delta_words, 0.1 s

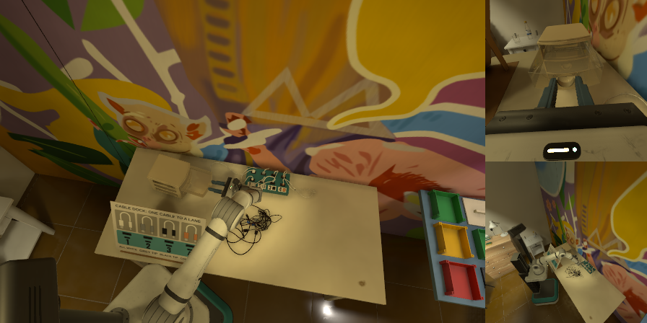R -75 1327 593, -93 24 29, 30 0 95, 30. Base. Camera 2194, 5 87 49, 100 -6 0

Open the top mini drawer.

R right 0 tipaway 0 open 12 B500500500
